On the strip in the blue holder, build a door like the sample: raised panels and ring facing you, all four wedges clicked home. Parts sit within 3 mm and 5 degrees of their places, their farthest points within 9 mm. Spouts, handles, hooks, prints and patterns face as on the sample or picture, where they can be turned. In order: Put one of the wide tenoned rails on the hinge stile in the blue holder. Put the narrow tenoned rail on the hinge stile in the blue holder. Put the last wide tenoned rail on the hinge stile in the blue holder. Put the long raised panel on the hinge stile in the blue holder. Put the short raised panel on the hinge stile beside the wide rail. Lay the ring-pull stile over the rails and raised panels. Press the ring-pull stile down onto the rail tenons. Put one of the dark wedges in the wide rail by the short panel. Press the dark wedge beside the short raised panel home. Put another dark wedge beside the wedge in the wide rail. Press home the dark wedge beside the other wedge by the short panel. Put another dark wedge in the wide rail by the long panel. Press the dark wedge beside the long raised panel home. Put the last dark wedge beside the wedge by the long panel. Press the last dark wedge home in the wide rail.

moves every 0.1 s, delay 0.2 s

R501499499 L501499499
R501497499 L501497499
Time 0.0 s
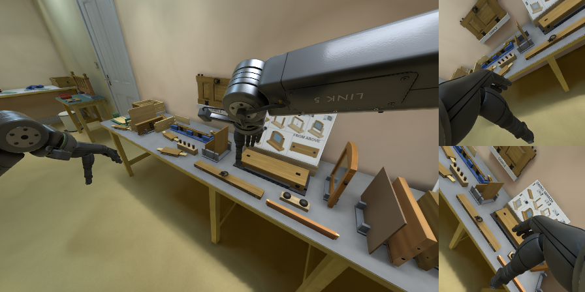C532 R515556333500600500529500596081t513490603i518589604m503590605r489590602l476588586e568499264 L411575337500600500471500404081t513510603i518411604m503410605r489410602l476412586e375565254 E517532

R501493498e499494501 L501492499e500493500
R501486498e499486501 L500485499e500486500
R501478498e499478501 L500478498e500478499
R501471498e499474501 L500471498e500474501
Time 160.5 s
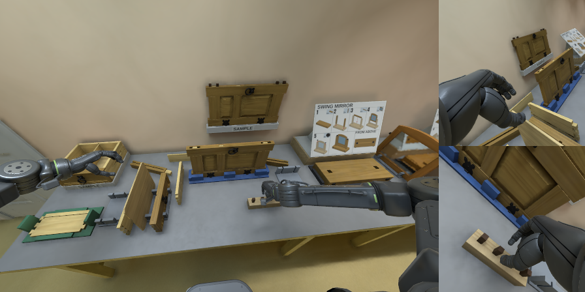C543 R551654333501600497489503599012t512522605i513557605m505536563r492534555l482533550e613571284 L407603333553582520470540414035t513484604i517437605m503436605r490436602l477434592e371559233 E495543

hold
hold
R500500501
hold
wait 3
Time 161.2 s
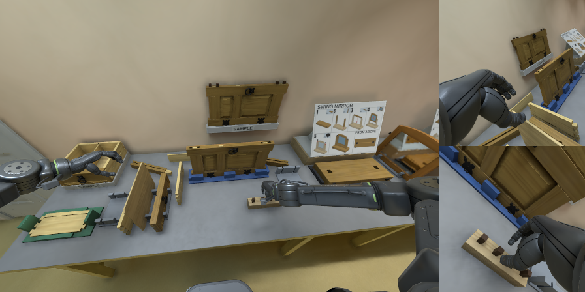C543 R551654333501600497489503599012t512522605i513557605m505536563r492534555l482533550e613571284 L407603333553582520470540414035t513484604i517437605m503436605r490436602l477434592e371559233 E495543

R499506501502501501500
R499512503503501501500t500503499i500498500
R499517503503501501500t500505499
R500518502t501509498i501494499m500500498r500500498l500500498
R500515500t500504500i500497500m500501500r500500501l501500500
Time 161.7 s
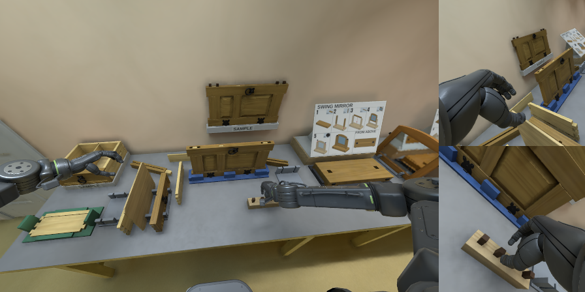C543 R551658335500600499490501599009t513524604i513556605m505536563r492534555l482533550e612573285 L407603333553582520470540414035t513484604i517437605m503436605r490436602l477434592e371559233 E495543

R500511499i500497500r500500501
R500506499t499501501i499498501m500500501r500500501l500500501
Rt500503500i500497500
Rt500503500i500496500
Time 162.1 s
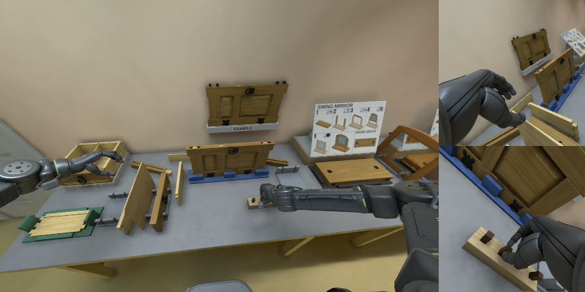C543 R550662335500600500490500599004t513529604i513552605m505537562r492534556l482533550e610576285 L407603333553582520470540414035t513484604i517437605m503436605r490436602l477434592e371559233 E495543

hold
Rt501507498i501493498m500500498r500500498l500500498
Rt501509497i502491497m500500497l501500498
Rt501510497i502490497r500500497
Rm500500497l501501498
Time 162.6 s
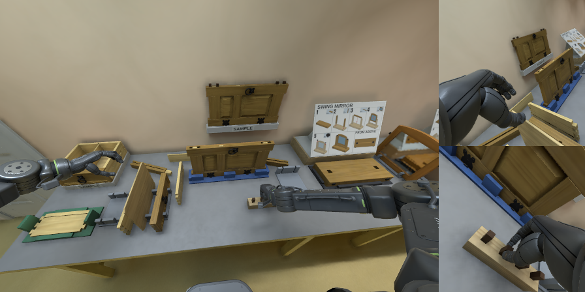C543 R550662335500600500490500599000t513530604i513549605m505537561r492534554l482533549e610576285 L407603333553582520470540414035t513484604i517437605m503436605r490436602l477434592e371559233 E495543

R500497499i501491497m500500497r500500498l501500498
R500492499r500500498
R500487499m500500497r500500498l500500498
R501484499
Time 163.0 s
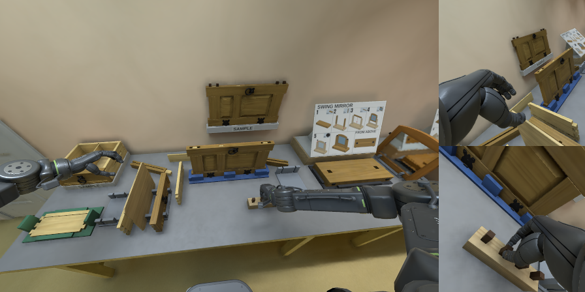C543 R550661335500600500490500599000t513531604i514549606m505537558r492534552l483533547e611576285 L407603333553582520470540414035t513484604i517437605m503436605r490436602l477434592e371559233 E495543

R501480499m500500497r500500498l500500498
R501474499e506485498
R500469499
R499465500m500501498r500501498l500501499
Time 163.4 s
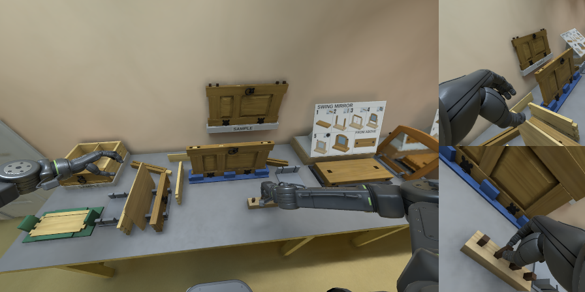C543 R551656335500600500490500599000t513531604i513549605m506537555r492533550l482533545e612574284 L407603333553582520470540414035t513484604i517437605m503436605r490436602l477434592e371559233 E495543

R493462503
R484458508
R473455515
R464455519r500501499l500501499e480484529
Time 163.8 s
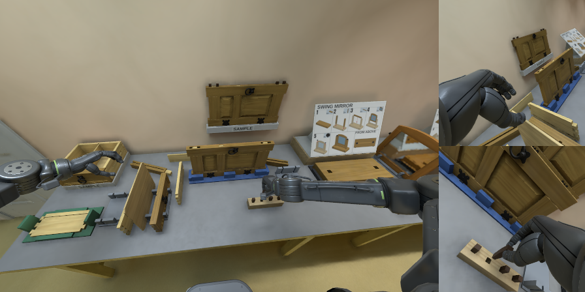C543 R548643336500600500490500599000t513531604i513549605m506538553r492534548l482534544e614567284 L407603333553582520470540414035t513484604i517437605m503436605r490436602l477434592e371559233 E495543

R459455522
R457455524
R456456524
R455456523
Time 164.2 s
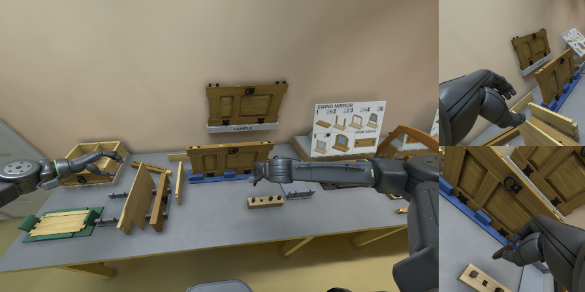C543 R535627343500600500490500599000t513531604i513549605m506538553r492535547l482535543e607562294 L407603333553582520470540414035t513484604i517437605m503436605r490436602l477434592e371559233 E495543

R455458523
R453460525e457475530 Le500501502
R452463526e453469528
R450466527e448472526
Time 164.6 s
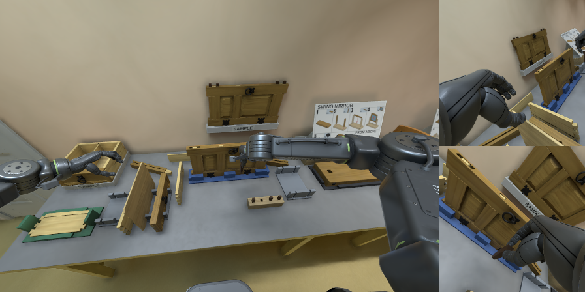C543 R519613352500600500490500599000t513531604i513549605m506538553r492535547l482535543e594556305 L407603333553582520470540414035t513484604i517437605m503436605r490436602l477434592e371559233 E495543

R449470528e445472522
R447473529e441477519
R446476529e441484515
R446479530e439493512
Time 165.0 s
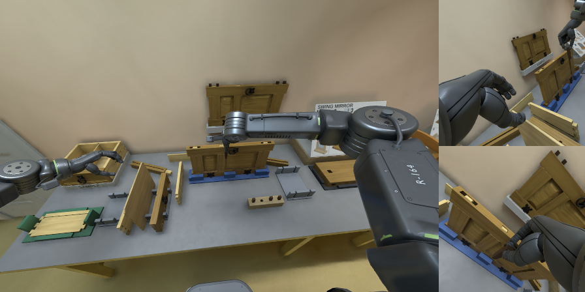C543 R504604360500600499490501599000t513531604i513549605m506538553r492535547l482535543e581548311 L407603333553582520470540414035t513484604i517437605m503436605r490436602l477434592e371559233 E495543

R446480530e438498508
R446481530e432501505
R455490524
R473505514
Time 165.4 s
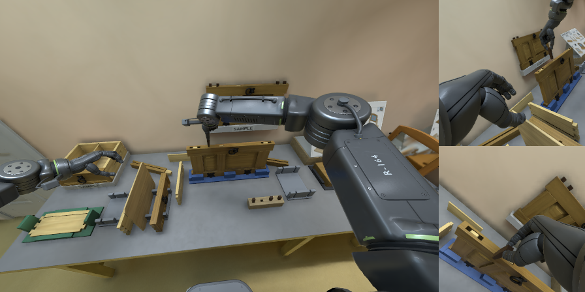C543 R483595372500600499490501599000t513531604i513549605m506538553r492535547l482535543e554543316 L408603333553582520470540414035t513484604i517437605m503436605r490436602l477434592e371559233 E495543

R490514506
hold
hold
R502501499
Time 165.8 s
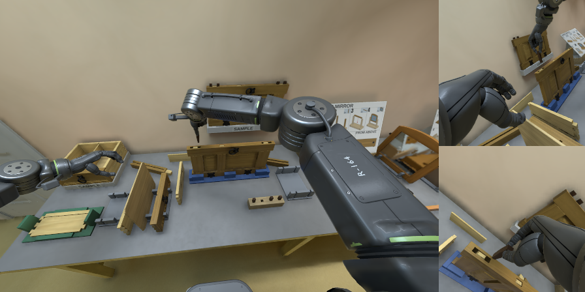C543 R476597376500600500490500599000t513531604i513549605m506538553r492535547l482535543e546546316 L408603333553582520470540414035t513484604i517437605m503436605r490436602l477434592e372559233 E495543

hold
hold
hold
hold
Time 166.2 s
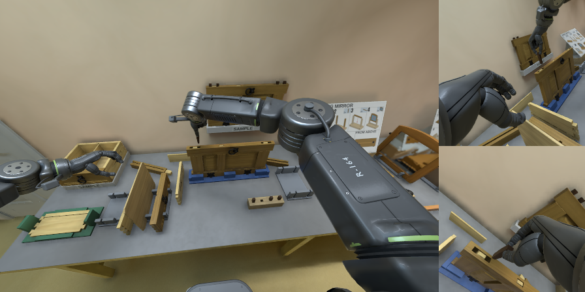C543 R476598376500600500490500599000t513531604i513549605m506538553r492535547l482535543e546547316 L408603333553582520470540414035t513484604i517437605m503436605r490436602l477434592e371559233 E495543

R503499498
hold
hold
hold
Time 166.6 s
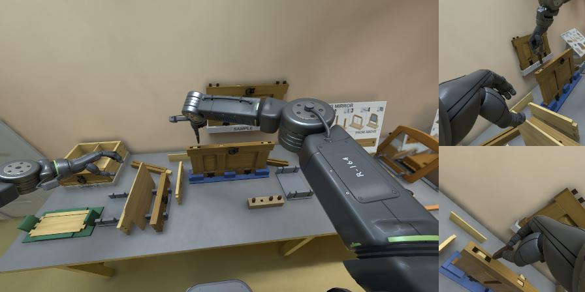C543 R476598376500600500490500599000t513531604i513549605m506538553r492535547l482535543e546546316 L408603333553582520470540414035t513484604i517437605m503436605r490436602l477434592e371559233 E495543

R501507498502501500500
R501514497503502500500t502510497r499501500
R501515497
R501511498
R501508498
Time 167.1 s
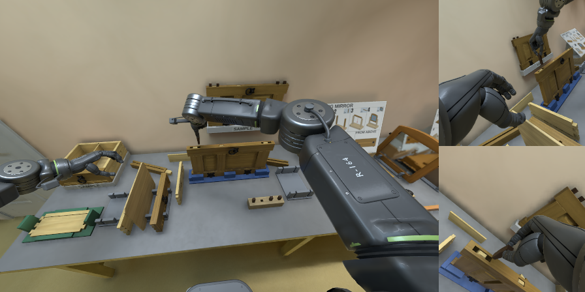C543 R476600375500600502491498600000t513531604i513549605m506538553r492535547l482535543e546547316 L408603333553582520470540414035t513484604i517437605m503436605r490436602l477434592e371559233 E495543

R501507498
R501506499
R501506499
hold
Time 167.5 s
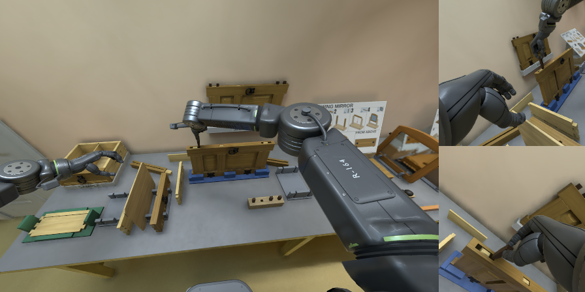C543 R476604375500600503492497600000t513531604i513549606m506538553r491536547l482535543e546550316 L408603333553582520470540414035t513484604i517437605m503436605r490436602l477434592e371559233 E495543

hold
hold
hold
R502504499
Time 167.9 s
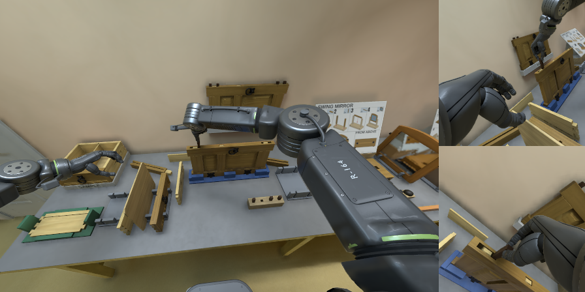C543 R476605375500600503492497600000t513531604i513549606m506538553r491536547l482535543e546550316 L408603333553582520470540414035t513484604i517437605m503436605r490436602l477434592e371559233 E495543

R502509499501501500500
R502513498
R501513498
R501513498e495505500
R501513499501500501500
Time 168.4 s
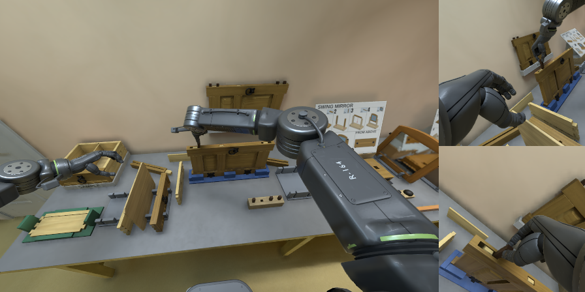C543 R476609375500600503492497600000t513531604i513549606m506538553r491536547l482535543e545552316 L408603333553582520470540414035t513484604i517437605m503436605r490436602l477434592e371559233 E495543

R501513498501501501500
R502513498
R501509498
hold
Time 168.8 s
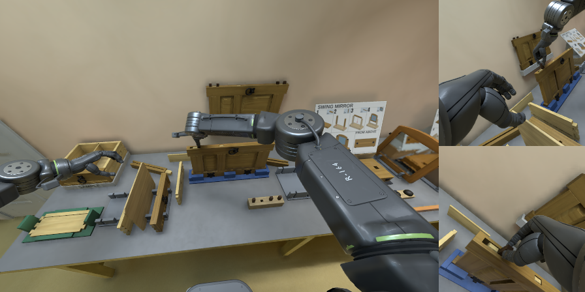C543 R476613375500600504493496600000t513531604i513549606m506538553r491536547l482535543e545554316 L408603333553582520470540414035t513484604i517437605m503436605r490436602l477434592e371559233 E495543

hold
hold
Rt501507498i501493498
Rt500502499i500498499
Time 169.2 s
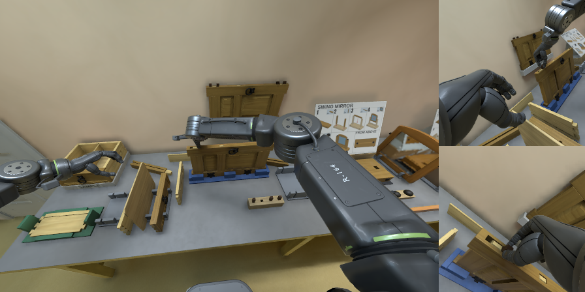C543 R476615375500600504493496600000t513531604i513549606m506538553r491536547l482535543e545555316 L408603333553582520470540414035t513484604i517437605m503436605r490436602l477434592e371559233 E495543

Rt500499500i500501500
Rt500499500i500501500
Rt500498500i500502500
Rt500498500i500502500
Rt500494500i499505500m500500501r500499501l500499501
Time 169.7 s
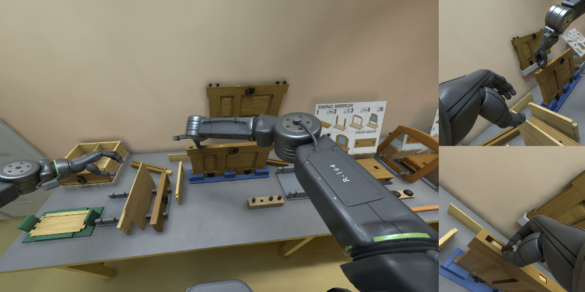C543 R476615375500600504493496600003t513529605i513551606m506538553r491536547l482535543e545555316 L408603333553582520470540414035t513484604i517437605m503436605r490436602l477434592e371559233 E495543

Rt500489500i499510500m500500502r500498503l500500502
Rt500490500m500499506r500499505l500499503
Rm500497505l501498503
Rm500499506r500500503l501498504
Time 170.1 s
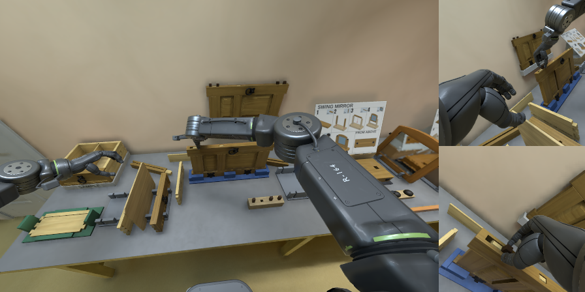C543 R476615375500600504493496600014t513522605i513558606m506538554r491534549l481535544e545555316 L408603333553582520470540414035t513484604i517437605m503436605r490436602l477434592e371559233 E495543

Rm500500505
Rr500500502l500500503
hold
Rr500500502
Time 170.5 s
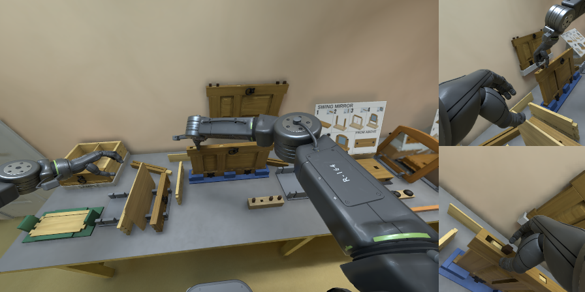C543 R476615375500600504493496600019t513517605i512562606m506536561r491534553l482533548e545555316 L408603333553582520470540414035t513484604i517437605m503436605r490436602l477434592e371559233 E495543

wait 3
R502497499
R502491496
R502484493
R502486486499500500500
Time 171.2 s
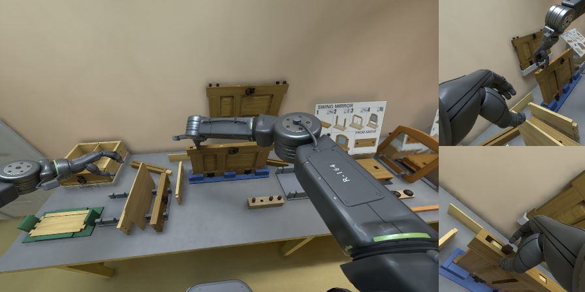C543 R476615375500600504493496600020t513517605i512562606m506536562r491534555l482533550e545555316 L408603333553582520470540414035t513484604i517437605m503436605r490436602l477434592e371559233 E495543

R502493482498500500500
R502502485
R502507491
R501509497
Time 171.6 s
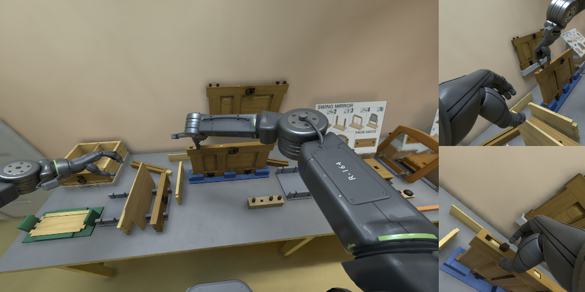C543 R476611371499600503493497600020t513517605i512562606m506536562r491534555l482533550e548553316 L408603333553582520470540414035t513484604i517437605m503436605r490436602l477434592e371559233 E495543

R501509499
R501512499
R501514499
R501515500
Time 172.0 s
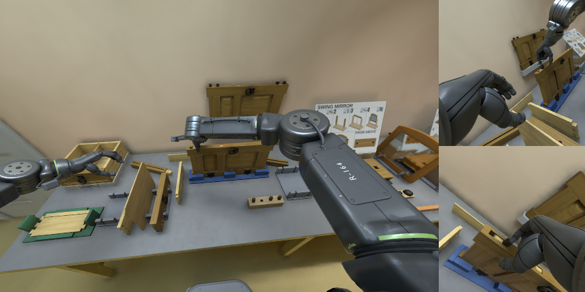C543 R476613370499600504493496600020t513517605i512562605m506536562r491534555l482533550e547554317 L408603333553582520470541414035t513484604i517437605m503436605r490436602l477434592e371559234 E495543

R501517500i501499500
R502518500e495505500
R502519499
hold
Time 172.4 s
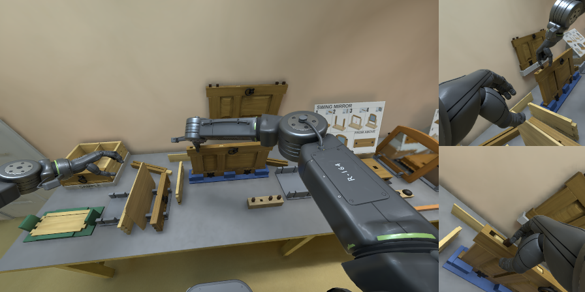C543 R476613371499600506493494600020t513517605i512562604m506536562r491534555l482533550e547554318 L407603333553582520470541414035t513484604i517437605m503436605r490436602l477434592e371560235 E495543

Ri502500502
hold
Ri502499503
R501518500
